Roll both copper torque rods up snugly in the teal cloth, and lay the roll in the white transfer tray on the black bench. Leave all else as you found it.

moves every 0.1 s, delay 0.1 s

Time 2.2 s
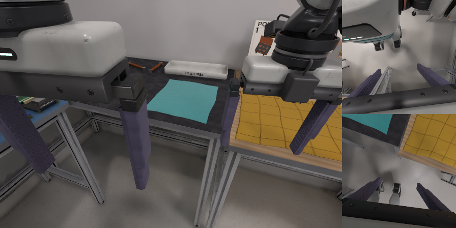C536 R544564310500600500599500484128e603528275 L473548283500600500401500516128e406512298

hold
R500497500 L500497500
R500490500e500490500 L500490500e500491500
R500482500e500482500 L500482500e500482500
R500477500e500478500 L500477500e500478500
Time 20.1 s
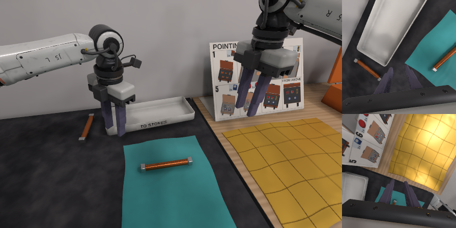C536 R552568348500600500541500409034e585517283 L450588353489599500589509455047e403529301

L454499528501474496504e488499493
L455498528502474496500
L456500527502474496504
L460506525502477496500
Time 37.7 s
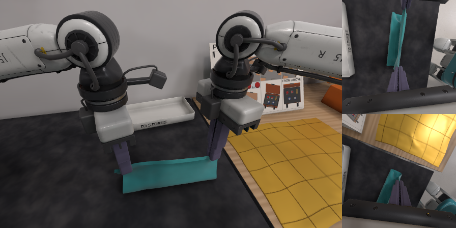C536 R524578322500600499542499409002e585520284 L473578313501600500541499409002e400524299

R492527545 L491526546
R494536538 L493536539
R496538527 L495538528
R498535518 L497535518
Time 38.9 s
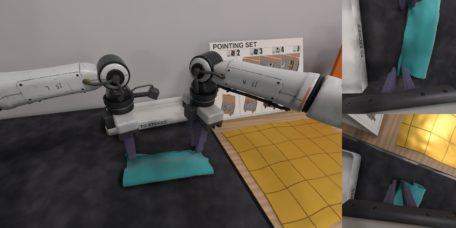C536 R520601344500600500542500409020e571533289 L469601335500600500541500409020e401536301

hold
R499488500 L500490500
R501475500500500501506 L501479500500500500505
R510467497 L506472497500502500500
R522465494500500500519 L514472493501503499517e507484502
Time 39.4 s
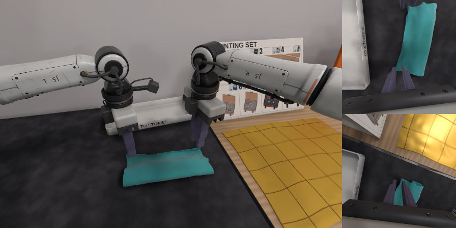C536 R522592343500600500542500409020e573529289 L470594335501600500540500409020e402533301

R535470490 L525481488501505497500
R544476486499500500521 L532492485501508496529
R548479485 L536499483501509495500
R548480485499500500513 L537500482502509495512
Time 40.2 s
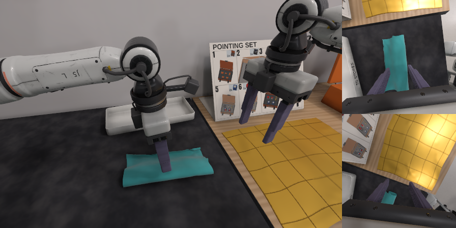C536 R558573332500600501542501409071e603520273 L497590322513599503519500402064e414531307

R513495496 L505509498500501499500
hold
hold
R499500500 L500500500
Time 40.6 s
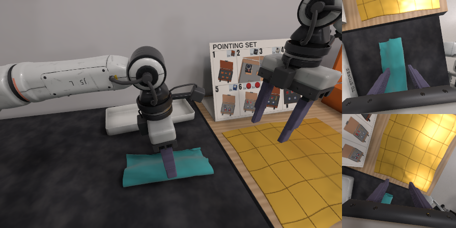C536 R562571331500600500542500409071e605519271 L498592321514599503518500402064e415532307

hold
hold
L500507501
R500500500 L500515502
L499517501
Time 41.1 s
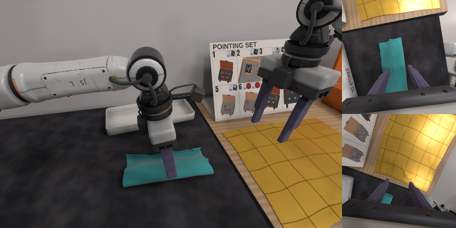C536 R562571331500600500542500409071e605519272 L498595321514599502518500402064e415534307

L499515500
L500514500
L500513501
L500508500
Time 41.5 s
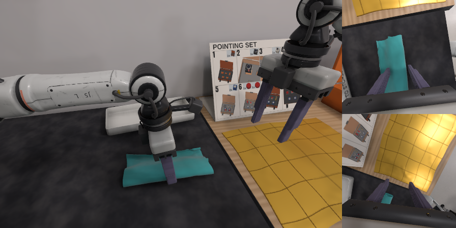C536 R562571331500600500542500409071e605519271 L498601321514599502518500402064e415537307

hold
L500500500
L500500500500500500493
hold
hold
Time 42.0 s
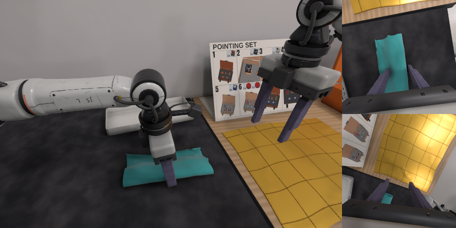C536 R562571331500600500542500409071e605519271 L498603321514599502518500402064e415538307

hold
L500500500500500500493
L500500500500500500493
L500500500500500500493
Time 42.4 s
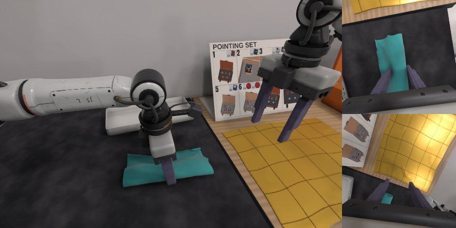C536 R562571331500600500542500409071e605519271 L498603321514599502518500402050e415538307

L500500500500500500493
L500500500500500500493
L500500500500500500493
hold
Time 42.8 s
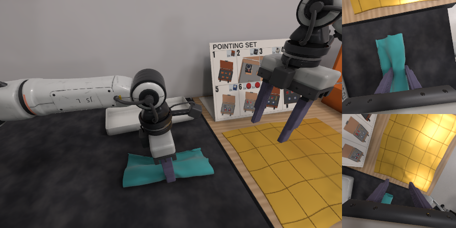C536 R562571331500600500542500409071e605519271 L498603321514599503518500402040e415538307

L500500500500500500493
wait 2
L500488500
L500474500
L501461501
L499456504e501476498
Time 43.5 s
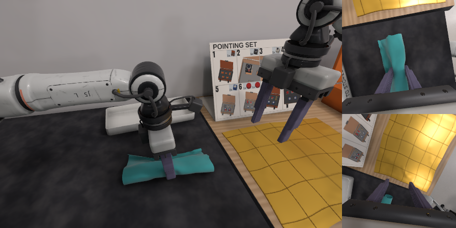C536 R562571331500600500542500409071e605519271 L498596321514599502518500402040e415533307

L495461517500498500500
L490471533500496500500
L486484544500495500500
L485494549501495500500
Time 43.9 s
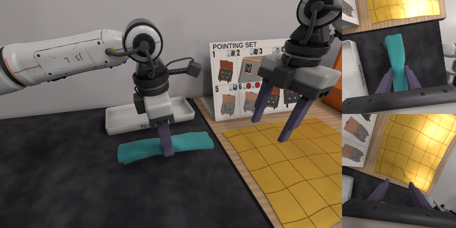C536 R562571331500600500542500409071e605519271 L495581332514599502522499402040e416527306

L487499542501495500500
L491500530501496500500
L495500515
hold
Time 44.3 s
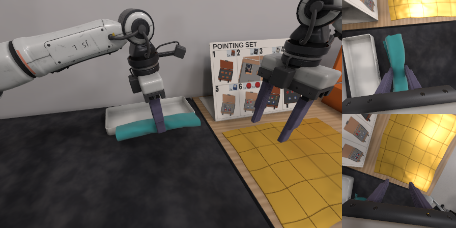C536 R562571331500600500542500409071e605519271 L490580348513599504528500404040e418528307

hold
hold
hold
hold
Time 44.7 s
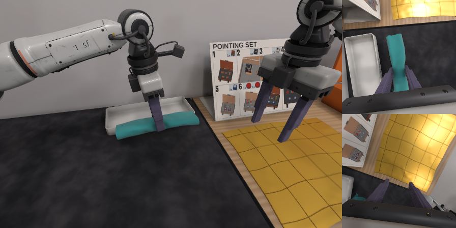C536 R562571331500600500542500409071e605519271 L490580348513599504528500404040e418528307

hold
hold
hold
hold
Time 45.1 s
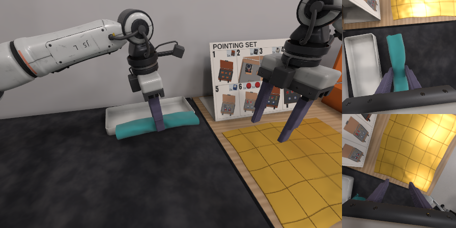C536 R562571331500600500542500409071e605519271 L490580348513599504528500404040e418528307

hold
hold
hold
hold
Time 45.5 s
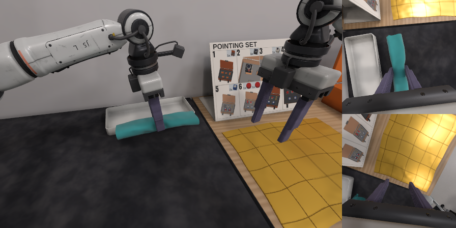C536 R562571331500600500542500409071e605519271 L490580348513599504528500404040e418528307

hold
hold
hold
hold
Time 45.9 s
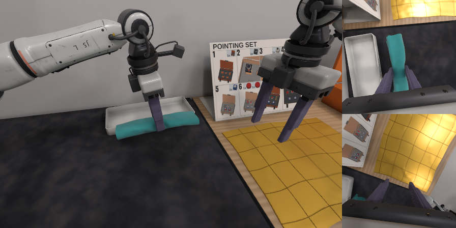C536 R562571331500600500542500409071e605519271 L490580348513599504528500404040e418528307

hold
hold
hold
hold
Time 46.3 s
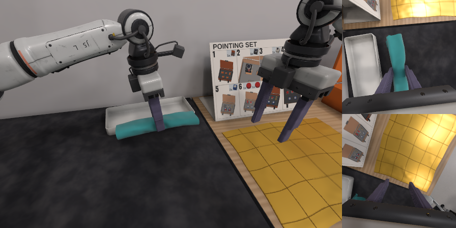C536 R562571331500600500542500409071e605519271 L490580348513599504528500404040e418528307

hold
hold
hold
hold
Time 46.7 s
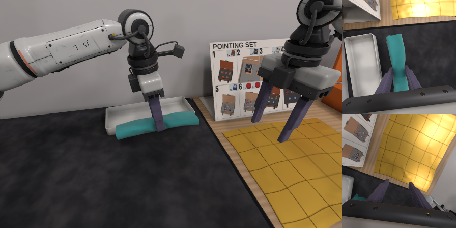C536 R562571331500600500542500409071e605519271 L490580348513599504528500404040e418528307

hold
hold
hold
hold
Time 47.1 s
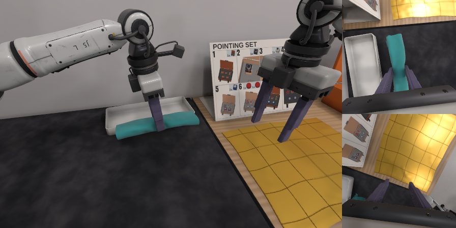C536 R562571331500600500542500409071e605519271 L490580348513599504528500404040e418528307

hold
L497500511502500501500
L494502523505500502500
L491504534508500502500
L488505542509499502500
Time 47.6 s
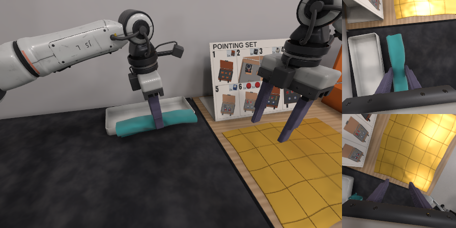C536 R562571331500600500542500409071e605519271 L488581355511599509528506404040e419528307

L488506544509499502500
L488507542509500503500
L489508537507500502500
L491510532
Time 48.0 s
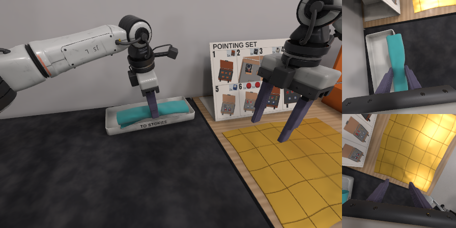C536 R562571331500600500542500409071e605519271 L483585373508597522528519406040e423529309

L492513527502500500500
L493515522
L494515519
L496515516
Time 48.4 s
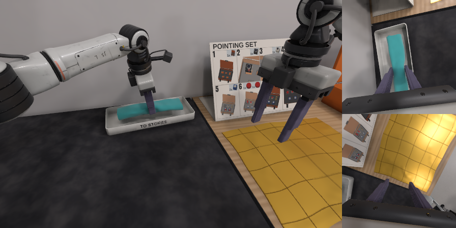C536 R562571331500600500542500409071e605519271 L480591385508597524528521406040e429533310

L496514514
L496513511
L498511508
L499510505500500500516
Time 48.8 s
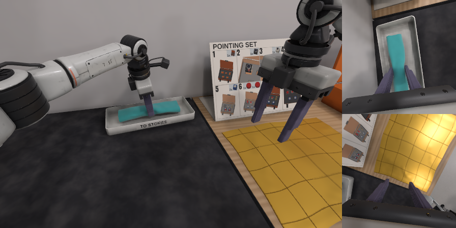C536 R562571331500600500542500409071e605519271 L478598390508597524528521406040e434536310

L499506502
hold
hold
L500500500
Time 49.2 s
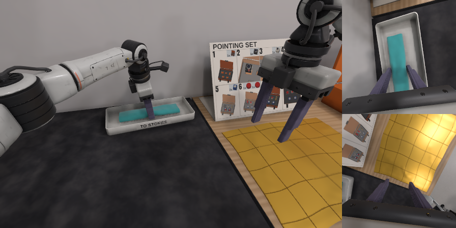C536 R562571331500600500542500409071e605519271 L478600391508597524528521406056e434537311

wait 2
L499489497
L499477494
L499466490
L500462484498500501509
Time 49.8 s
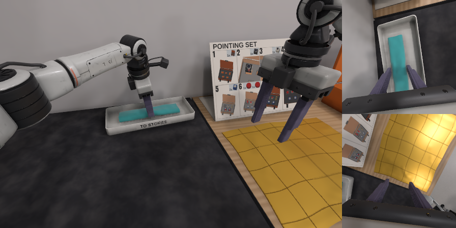C536 R562571331500600500542500409071e605519271 L477593390508597524528521406056e431533310

L504465473495500502500
L510470463493500502520
L514475456492501502500
L516478452491501503526
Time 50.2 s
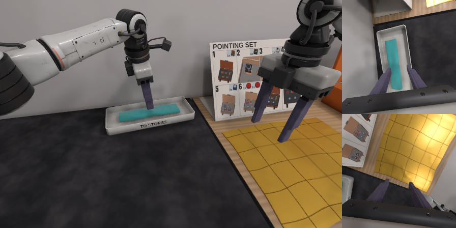C536 R562571331500600500542500409071e605519271 L480578377505598517528515405071e428525309

L516480451490501503500
L516481453490501503504
L513485462491500503500
L510490473493500502500
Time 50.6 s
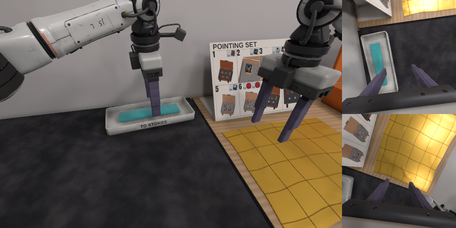C536 R562571331500600500542500409071e605519272 L487570356501600505526504404090e430521308

L505495486
hold
hold
hold
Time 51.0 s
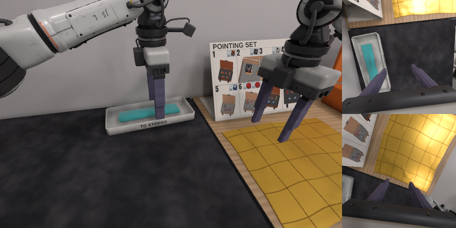C536 R562571331500600500542500409071e605519271 L489568351500600500526500403090e430520308

hold
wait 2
L501500500
hold
L500500500
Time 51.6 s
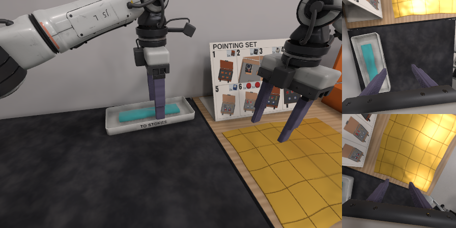C536 R562571331500600500542500409071e605519271 L489568351500600500526500403090e431520308

hold
hold
hold
hold
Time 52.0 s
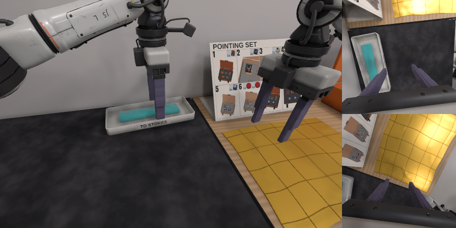C536 R562571331500600500542500409071e605519271 L489568351500600500526500403090e431520308

hold
hold
hold
hold
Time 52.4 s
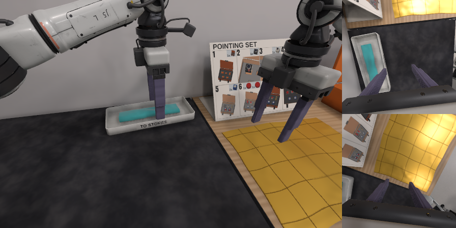C536 R562571331500600500542500409071e605519271 L489568351500600500526500403090e431520308

done
